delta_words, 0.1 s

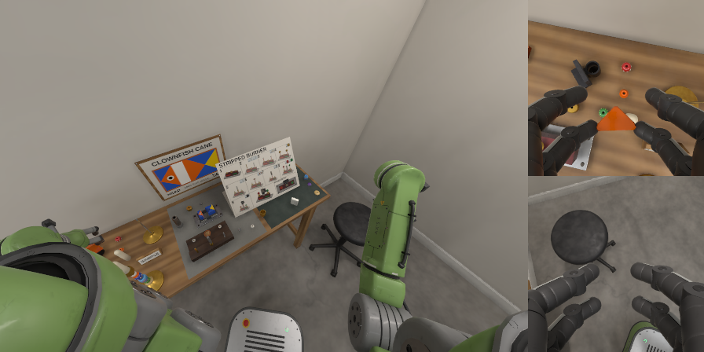R 435 530 303, 49 86 14, 28 -1 -96, 28, tips 18 -23 147, 18 22 146, -18 23 146, -18 -23 146. L -631 627 237, -35 87 36, 73 1 68, 53, tips 18 34 147, 18 -34 147, -18 -25 146, -18 26 146. Base. Camera 831, 0 75 67, 100 0 0

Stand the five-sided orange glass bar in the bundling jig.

R right 0 tipaway 0 open 1t500499500i500500500m500500500r500500500 L right 59 down 1 away 28 cw 14 tipright 1t500499500i500501500m500513497r500487497 B500500500
